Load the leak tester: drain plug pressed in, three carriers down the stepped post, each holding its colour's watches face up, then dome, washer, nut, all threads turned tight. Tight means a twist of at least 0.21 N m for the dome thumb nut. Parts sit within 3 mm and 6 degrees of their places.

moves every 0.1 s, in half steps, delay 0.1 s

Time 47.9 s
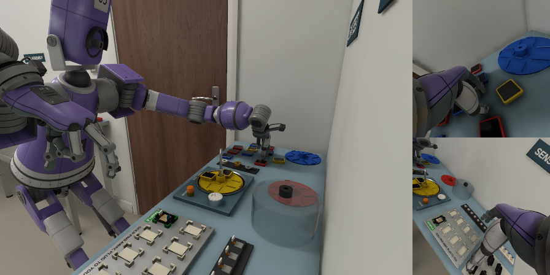C519 R445540333500600500599500486096t515488623i524605624m506606625r490540567e368536307 L559595469500600500466500406023t515474624i524435625m506435625r490460566e487550487

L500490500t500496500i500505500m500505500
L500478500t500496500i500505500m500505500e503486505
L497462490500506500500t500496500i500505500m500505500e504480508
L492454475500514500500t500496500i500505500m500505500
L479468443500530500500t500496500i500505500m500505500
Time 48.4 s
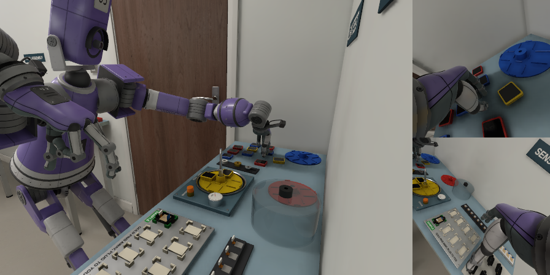C519 R445540333500600500599500486096t515488623i524605624m506606625r490540567e368536307 L558589468500600500462500407010t515468624i524443626m506443625r490460566e488547489

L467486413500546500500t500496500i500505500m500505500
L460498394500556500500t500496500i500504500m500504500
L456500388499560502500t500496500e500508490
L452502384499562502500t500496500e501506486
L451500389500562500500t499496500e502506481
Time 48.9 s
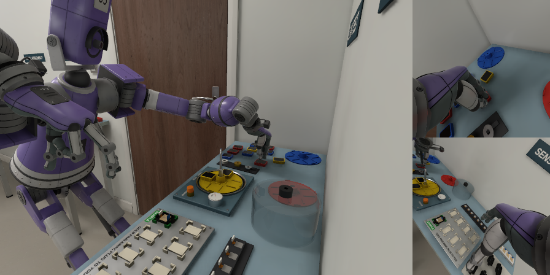C519 R445540333500600500599500486096t515488623i524605624m506606625r490540567e368536307 L549586442500600500424500435000t516462624i524449626m506450625r490460566e487550487

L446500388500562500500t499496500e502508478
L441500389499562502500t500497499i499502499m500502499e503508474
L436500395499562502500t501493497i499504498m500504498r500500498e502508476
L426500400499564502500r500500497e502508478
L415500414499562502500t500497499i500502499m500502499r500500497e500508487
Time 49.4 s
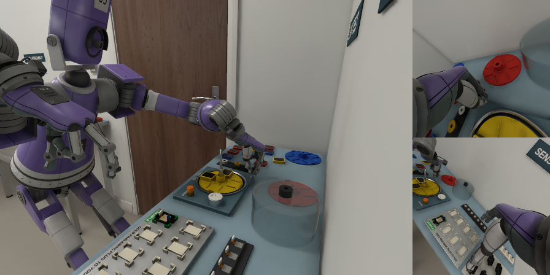C519 R445540333500600500599500486096t515488623i524605624m506606625r490540567e368536307 L532586412500600500401500489000t515459624i524450625m507450625r490460565e488552480

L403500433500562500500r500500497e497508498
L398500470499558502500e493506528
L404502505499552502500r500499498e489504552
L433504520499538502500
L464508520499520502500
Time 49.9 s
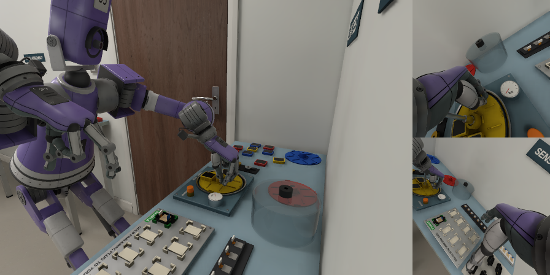C519 R445540333500600500599500486096t515488623i524605624m506606625r490540567e368536307 L506586402501600500409500542000t515459624i524450625m507450625r490459561e486553488

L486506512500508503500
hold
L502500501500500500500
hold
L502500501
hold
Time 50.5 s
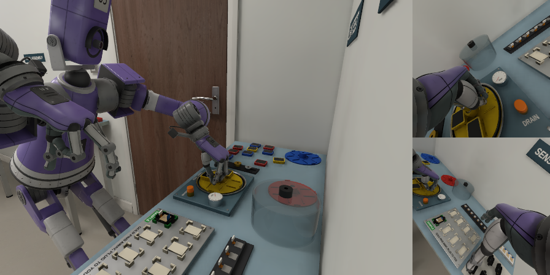C519 R445540333500600500599500486096t515488623i524605624m506606625r490540567e368536307 L504587404500600500412500548000t515459624i524450625m507450625r490459560e485553490

hold
hold
L511490496500494500500t500499500i500498501m500498500
L525480492500486500500t500511501i502488502m500486501r500501502
L555478485500472500500t500524501i500474501m501478501r500501505
L586480489500456500500t500527500i501474500m499472500r500501505
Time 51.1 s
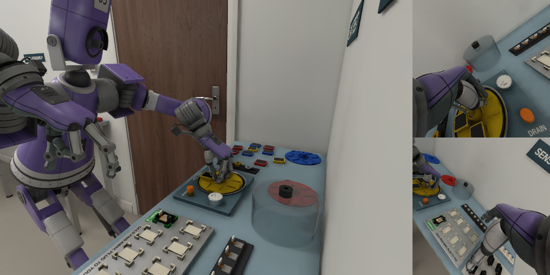C519 R445540333500600500599500486096t515488623i524605624m506606625r490540567e368536307 L510583402500600500407500537017t515470625i525438627m507437626r490460563e487552485

L592488520500448500500i499480498
L580496556500444500500i499491499m499490499e504488501
L549500583501444498500e499490527
L518500593501450498500i499499500e492496545
L499500568501466498500
